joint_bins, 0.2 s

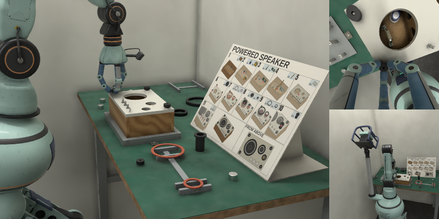R joints -10 -5 139 -2 36 157, 264 48 111, 0 1 -100, -82 -57 0, 18, tips 0 -18 146, 14 9 145, -16 8 147. Torso joints 209. Base. Camera -30 -1246 481, 33 89 -32, 94 -34 0

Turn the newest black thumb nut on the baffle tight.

128 128 127 128 129 38 43 128 126 128 130 129 128 126 129 128 128 128 128 128
